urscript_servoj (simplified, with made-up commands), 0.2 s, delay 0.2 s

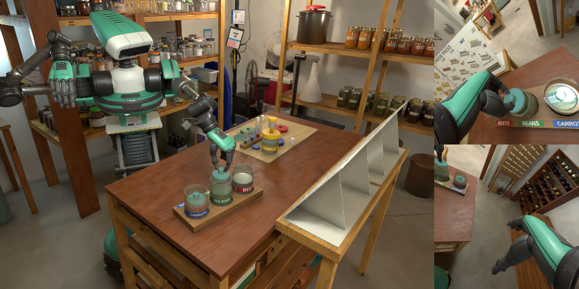R joints 99 64 -47 127 -93 109 -122, 375 -211 359, 0 0 -100, 100 0 0, 96, tips 15 -12 123, 21 106 124, 4 106 125, -13 107 122, -28 104 102. L joints 77 22 -46 59 22 -92 58, 691 259 164, 0 -1 -100, -76 -65 1, 8, tips 17 -30 124, 16 -61 125, 7 -45 63, -10 -43 56, -22 -42 51. Torso joints 285. Base. Camera 1502 -30 686, -85 28 -45, 32 95 0
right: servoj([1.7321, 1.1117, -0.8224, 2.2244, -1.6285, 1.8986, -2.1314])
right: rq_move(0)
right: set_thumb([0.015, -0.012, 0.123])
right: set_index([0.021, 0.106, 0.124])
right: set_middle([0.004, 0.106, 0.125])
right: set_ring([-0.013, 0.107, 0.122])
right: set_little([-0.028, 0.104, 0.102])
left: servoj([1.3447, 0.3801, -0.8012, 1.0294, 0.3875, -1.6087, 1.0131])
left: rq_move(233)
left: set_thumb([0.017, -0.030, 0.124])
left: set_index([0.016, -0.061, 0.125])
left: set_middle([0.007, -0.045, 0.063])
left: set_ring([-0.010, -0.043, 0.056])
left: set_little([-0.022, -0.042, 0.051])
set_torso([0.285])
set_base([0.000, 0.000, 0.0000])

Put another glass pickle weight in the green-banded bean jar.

right: servoj([1.7317, 1.1128, -0.8220, 2.2248, -1.6281, 1.8980, -2.1318])
left: servoj([1.2950, 0.3893, -0.8026, 1.0507, 0.3754, -1.5809, 1.0355])
left: rq_move(255)
left: set_thumb([0.017, -0.047, 0.119])
left: set_index([0.018, -0.046, 0.120])
left: set_ring([-0.011, -0.043, 0.056])
set_base([0.000, 0.000, 0.0005])
